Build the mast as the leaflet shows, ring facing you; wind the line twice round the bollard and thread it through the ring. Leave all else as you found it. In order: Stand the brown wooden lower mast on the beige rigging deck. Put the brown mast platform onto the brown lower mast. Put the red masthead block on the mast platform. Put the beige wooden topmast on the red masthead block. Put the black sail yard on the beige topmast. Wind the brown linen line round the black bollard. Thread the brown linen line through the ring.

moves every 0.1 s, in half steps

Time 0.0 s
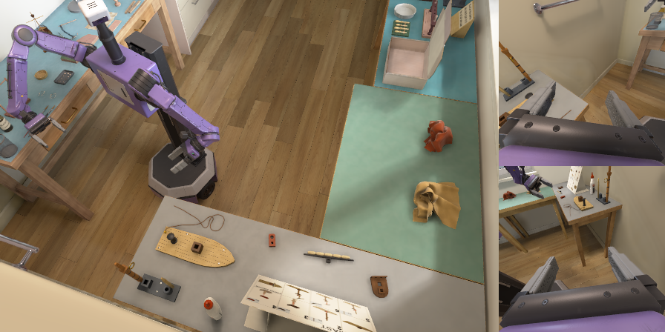C558 R251790477575544450446496416094e224718572 L394794439418538456468533589094e386709477

hold
B500500502
B500500506
B500500513
B500500520
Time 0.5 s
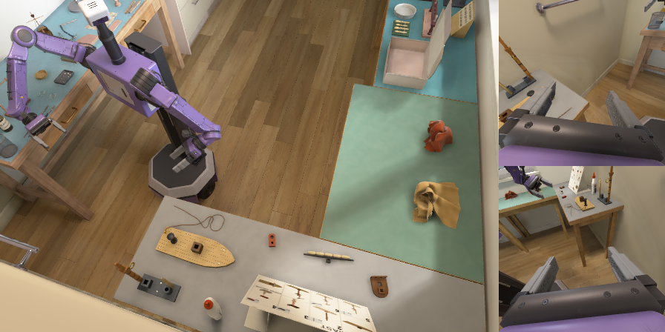C558 R253790475576544452448496415094e224718571 L397794440419538454466533588094e388709478

B500500526
L502500501 B500500532
R502500499 B500500537
B500500543
L502500501 B500500549
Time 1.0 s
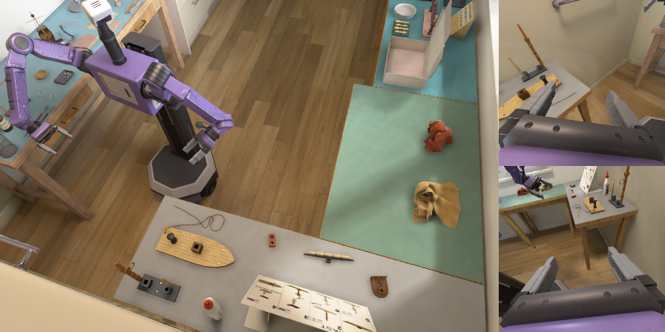C558 R267790465582544462460496409094e224718557 L414794450426538444454533583094e399709485

B500500555
B500500559
L501500502 B500500563
B500500568
B500500572
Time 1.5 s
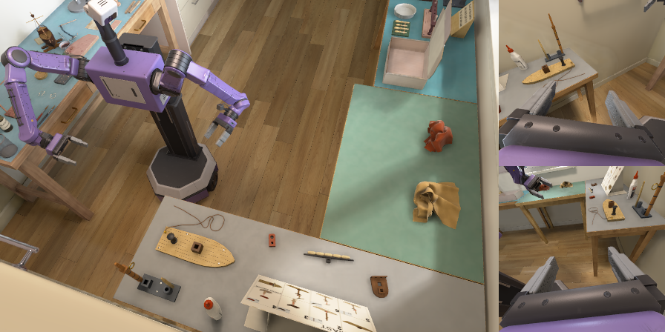C558 R293790452588544482482496402094e230718533 L439794472441538429436533570094e416709501

B500500575
R502500501 L502500501 B500500578
B500500581
B500500584
B500500585
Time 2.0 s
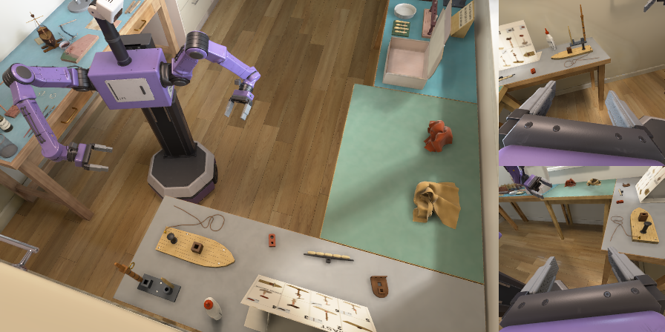C558 R329790445589544509511497401094e245718504 L464794507464538414419533548094e432709528

B500500587
R500498500 B500500587
B500500588
B500500588
B500500588
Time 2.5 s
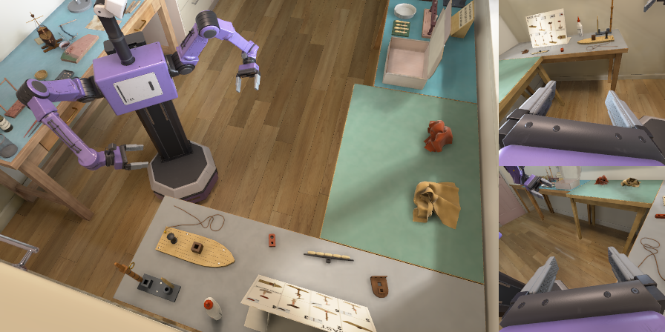C558 R369790450582544537542497410094e270718479 L477794551493538408408533520094e440709561

B500500586
B500500584
B500500583
B500500581
B500500577
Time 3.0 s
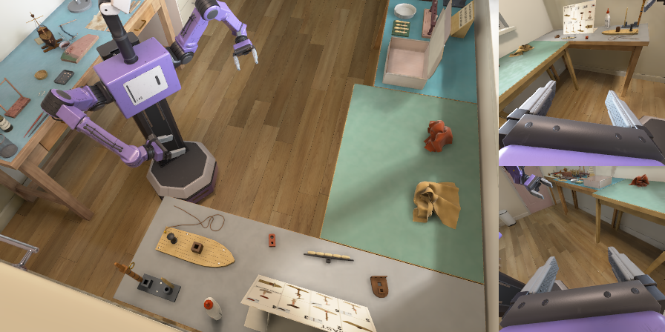C558 R403790466567544560568496427094e301718464 L475794595522538410406533491094e438709594

B500500573
R498500499 B500500570
B500500566
B500500562
B500500557
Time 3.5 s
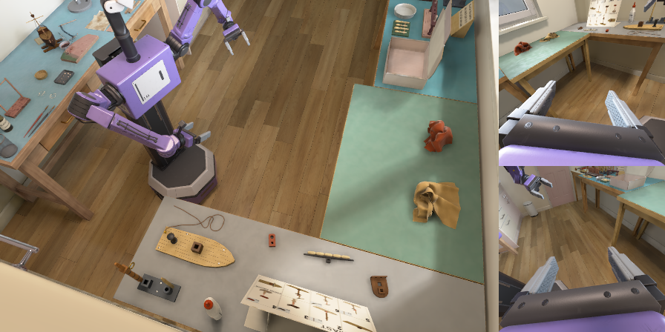C558 R426790486550544574584496445094e328718459 L465794629543538418411533468094e428709619

B500500552
B500500546
B500500540
R499500498 L501498498 B500500535
B500500529
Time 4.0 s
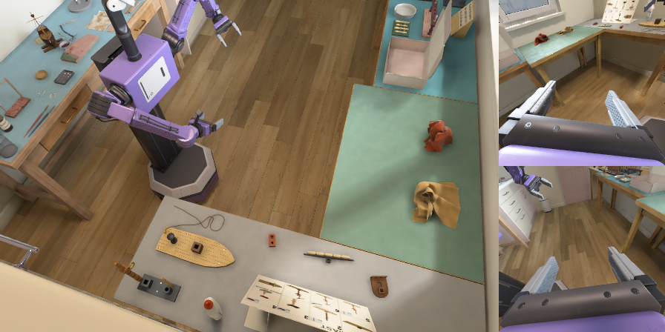C558 R437790500539544581591496458094e346718460 L455794647554538425416533456094e418709634

L501500496 B500500523
B500500516
R499500498 B500500510
hold
B505500498
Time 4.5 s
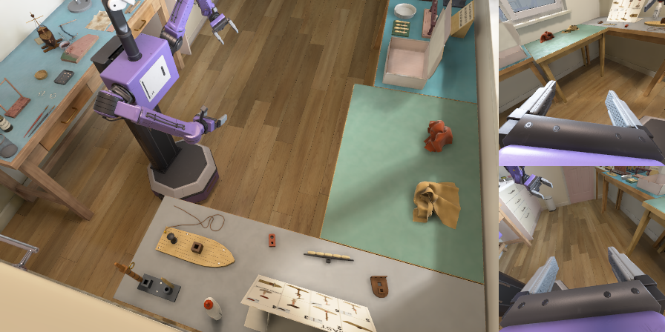C558 R440790506535544583593496463094e352718460 L451794653558538428419533451094e415709638

B513500493
B522500488
B530500484
B538499479
L503500495 B545499475
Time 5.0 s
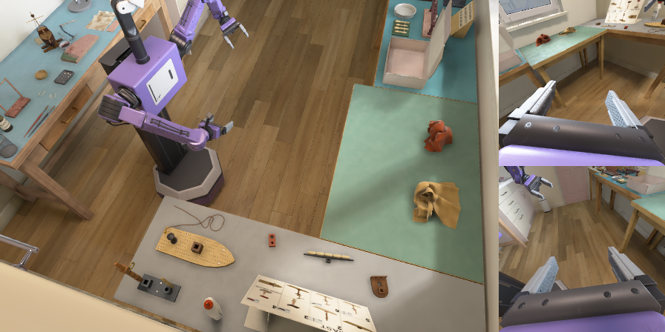C558 R450790493540544581590496458094e358718454 L468794640554538425416533456094e429709629

B551499473
B557499472
R501500498 B562498468
B567498465
R501502496 L503500497 B570498465
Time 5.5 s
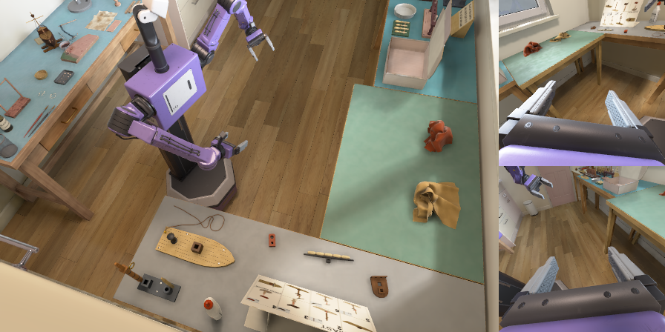C558 R468790465548544576585496448094e372718437 L504794609545538419412533466094e462709603

B572498464
B572497462
B572497463
B571497465
B569498467
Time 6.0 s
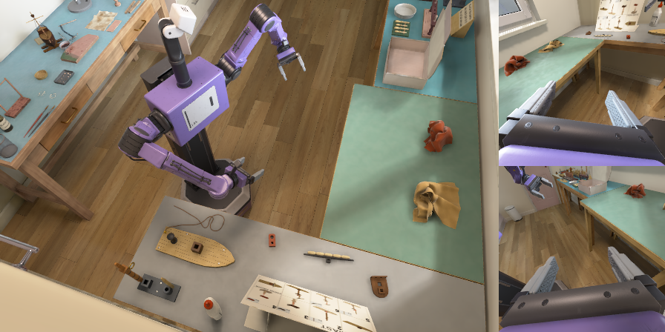C558 R486790429558544568577496436094e387718415 L541794566534538414408533478094e499709567

B565498467
B561498469
B556498471
B550498476
B543499479
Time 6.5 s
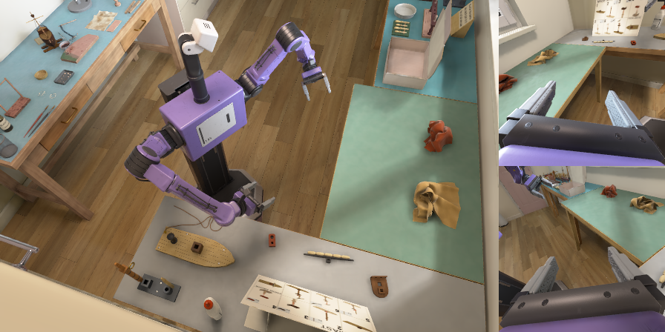C558 R497790399565544562570497429094e397718395 L566794529524538411406533488094e526709533

B536499483
L496498507 B528499487
B519499490
L497498505 B511500495
R497496505
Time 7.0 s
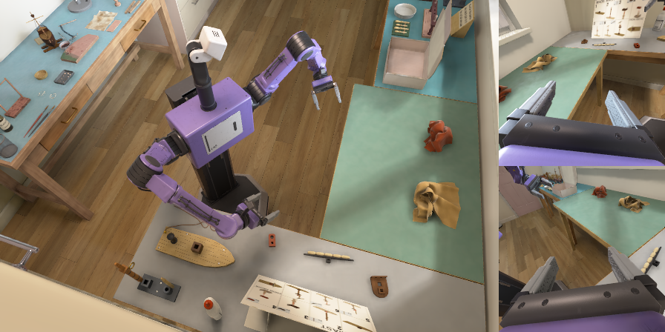C558 R500790387567544559567497426094e401718386 L574794516521538410406533492094e535709518

hold
hold
hold
hold
R501500498 B500500500
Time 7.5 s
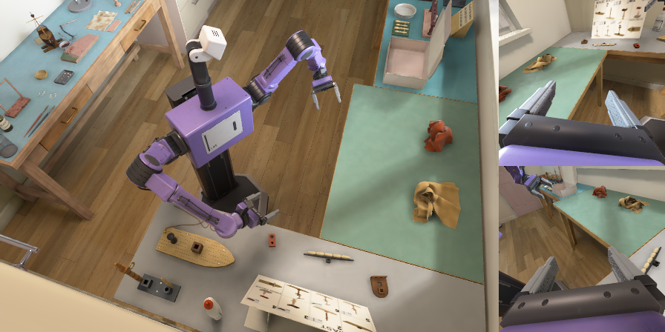C558 R500790388568544559567496426094e401718386 L574794516521538410406533492094e536709518

R500492500e500492500 L500492500e500492500
R499474502e500476500 L499476502e500476500
R499456502e499458502 L499456502e498458499
R500442500e497448503 L500442500e495446497
R498442499e497446503 L498440499e495446497
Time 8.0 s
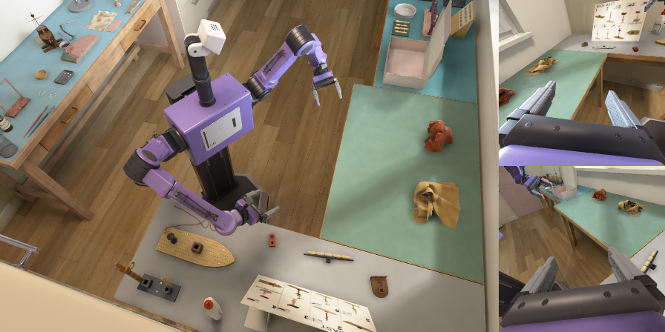C558 R500783388568544559567496426094e401712386 L574787516521538410406533492094e535703518

R498444499e498448501 L498444499e497448497
R500450500e500450500 L500448500e500450500
R500458500e503454497 L500458500e505454503
R500472500e505464495 L500474500e509466506
R500488500 L500490500
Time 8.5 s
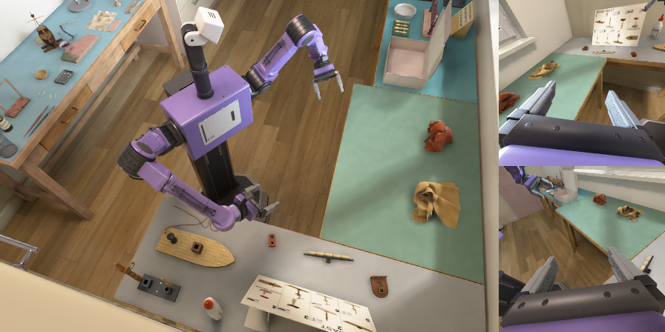C558 R500772388568544559567496426094e401701386 L574776516521538410406533492094e535692518

hold
hold
hold
hold
B500500502
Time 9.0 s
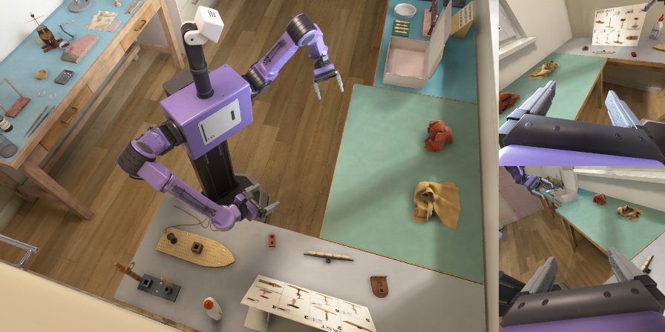C558 R500772388568544559567496426094e401700386 L574776516521538410406533492094e536692518

B500500509
B500500522
L499500502 B500500537
R503500503 L501500504 B500500549
B500500559
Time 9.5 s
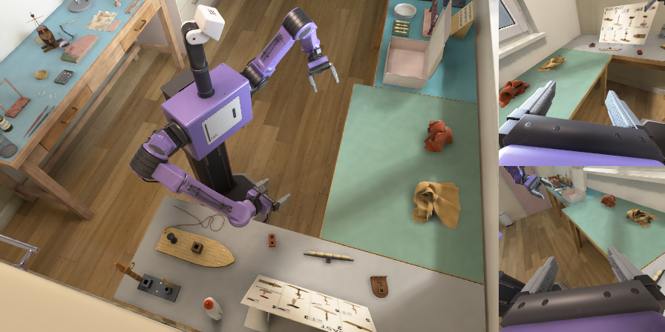C558 R512772397560544567575496434094e411700383 L570776533532538413408533481094e532692528

L501500504 B500500567
B500500574
R499498502 L498498501 B500500577
B500500577
B500500574
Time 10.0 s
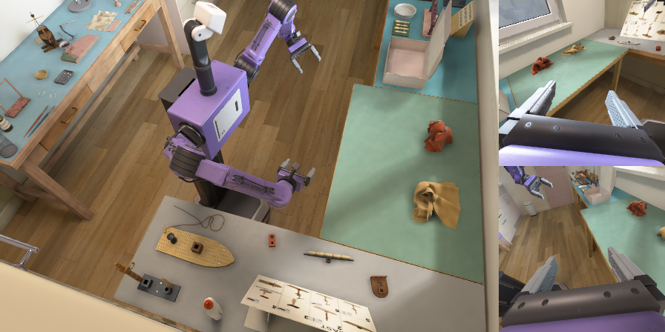C558 R535772422540544581590496457094e441700382 L554776569554538425416533456094e519691554

B500500568
B500500561
B500500551
L501500498 B500500540
R499500496 B500500526
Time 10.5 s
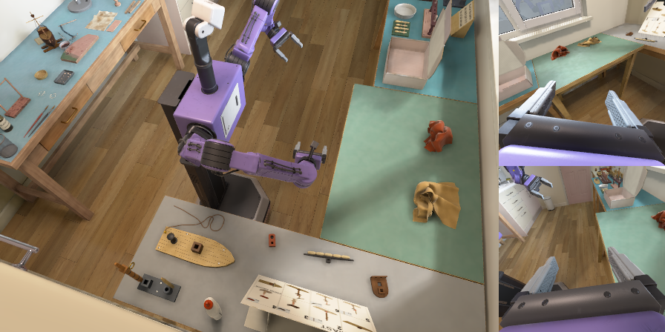C558 R546772442524544587597496475094e464700386 L537776590567538436426533442094e504691570

L501500496 B501500512
B505500502
L503498495 B514500499
B526500499
R507504498 B538500500
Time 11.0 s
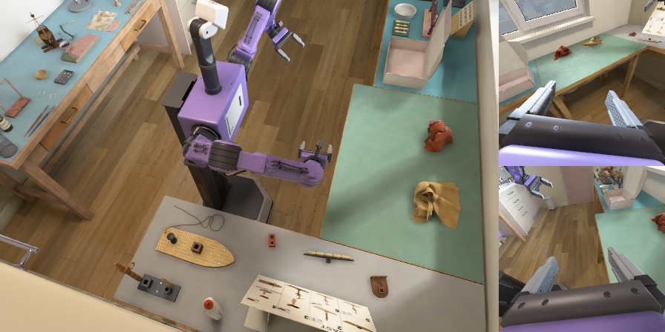C558 R553772442523544587597496476094e471700385 L542776589568537437427533440094e508691570

B548500501
B556500501
B562500501
R501500498 B566500500
B567500500
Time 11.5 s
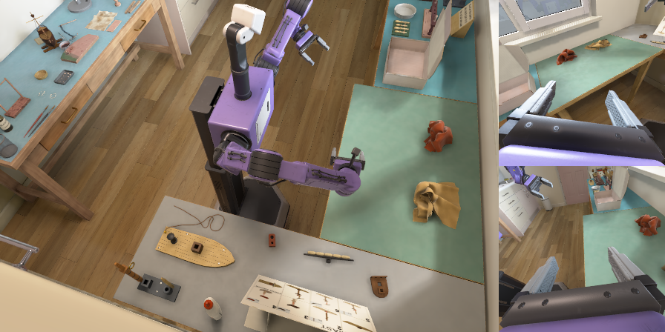C558 R584772432523544587597496477094e500700376 L573776580568538437427533440094e537691561

B566500500
B563500500
L498500501 B558500500
B551500500
B542500500
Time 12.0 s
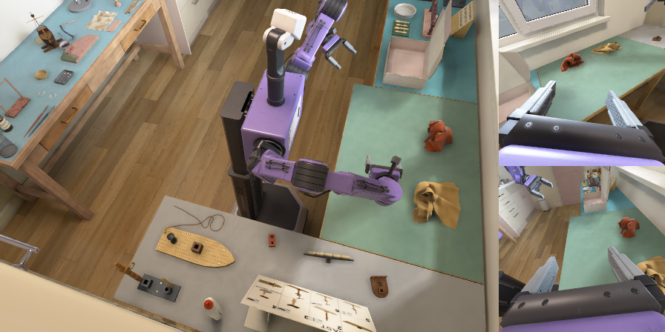C558 R614773423522544587597497477094e530700367 L603776571568538437427533440094e567692552

B531500500
B519500500
hold
B500500496
B499500490
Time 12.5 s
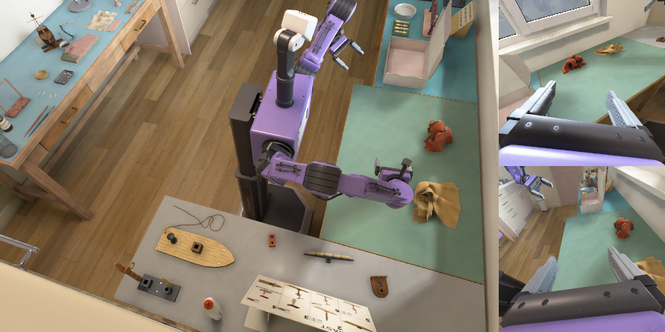C558 R619772421523544587597496476094e539700364 L609776569568538437427533441094e576692549

B500500483
B500500477
R505504495 B500500470
L501500496 B500500464
R496498499 B500500459
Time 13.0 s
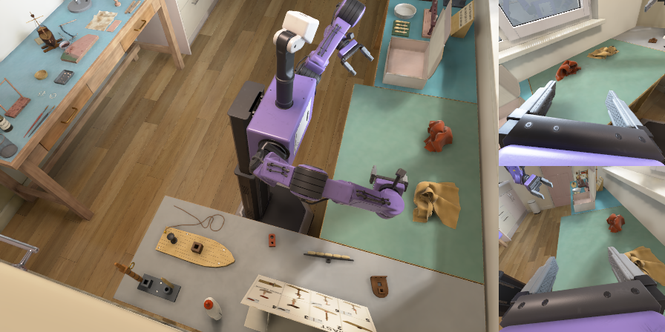C558 R614773409532544584594497466094e529700361 L619776557561538430421533448094e583692542

R496498499 B500500455
L501498498 B500500449
B500500444
B500500438
R499500498 B500500434
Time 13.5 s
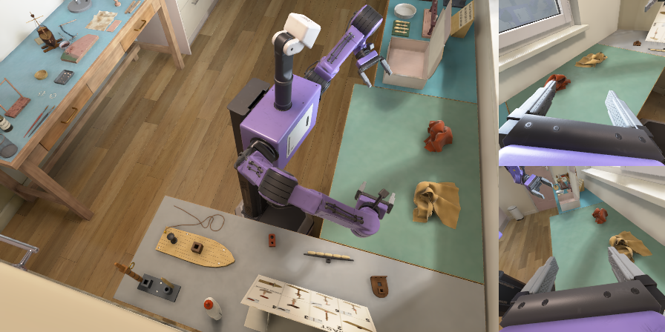C558 R600773389548544576585497448094e508700359 L635776532546538419412533466094e596691526

L498500499 B500500430
B500500427
B500500423
B500500420
B500500418
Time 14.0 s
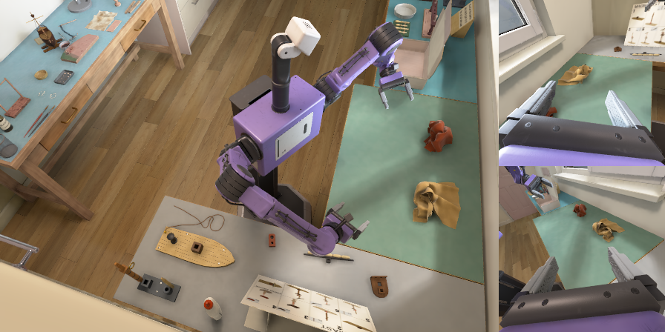C558 R573772366567544560568496426094e478700362 L647776494521538410406533491094e608692499

R498500499 B500500416
L498498499 B500500414
B500500413
B500500412
L500500500 B500500412
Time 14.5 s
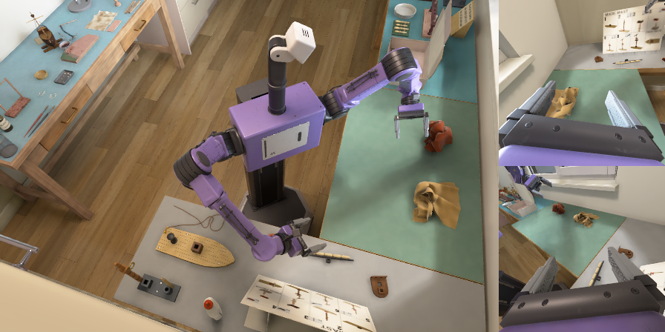C558 R537773349583544535541496409094e446700377 L648776448492538408408533521094e612691466

B500500412
B500500413
B500500414
B500500416
B500500418
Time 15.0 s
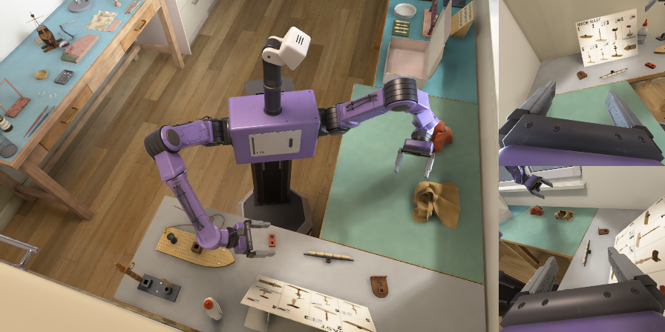C558 R502773345589544511513496401094e420700400 L636776409466538414418533547094e605692432

B500500421
B500500424
B500500427
B500500431
B500500436
